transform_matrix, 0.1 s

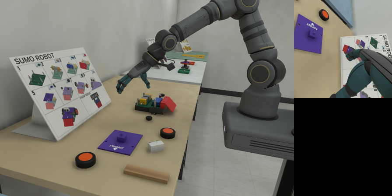R 523 129 146, 19 -25 -95, 70 71 -5, 81, tips 13 -21 97, 18 100 98, 4 100 99. Base. Camera 263 868 378, 26 -91 -32, -96 -29 5
matrix: -0.691 0.698 0.188 0.523 0.652 0.714 -0.254 0.129 -0.312 -0.053 -0.949 0.146; gripper: 0.081; thumb: 0.013 -0.021 0.097; index: 0.018 0.100 0.098; middle: 0.004 0.100 0.099
base: 0.000 0.000 0.000

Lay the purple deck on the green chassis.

matrix: -0.586 0.792 0.171 0.528 0.736 0.609 -0.295 0.158 -0.338 -0.047 -0.940 0.147; index: 0.018 0.099 0.098; middle: 0.004 0.101 0.099
